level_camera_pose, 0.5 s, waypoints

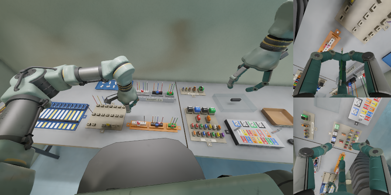R 390 281 328, 0 100 0, -28 0 -96, 58, tips 0 -37 146, 32 19 147, -32 18 147. L -91 441 322, 0 100 1, -90 -1 44, 0, tips 0 6 132, 7 -3 133, -6 -2 133. Base. Camera 569, 0 74 67, 100 0 0
R597570332500600500472500404058t500500500i500500500m500500500 L477610331500600501410499544000t500500500i500500500m500500500 B500500500

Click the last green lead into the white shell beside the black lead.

R597570332500600500472500404057m501499499 L493619320500600501410500544024t500481482i474515469m527513469
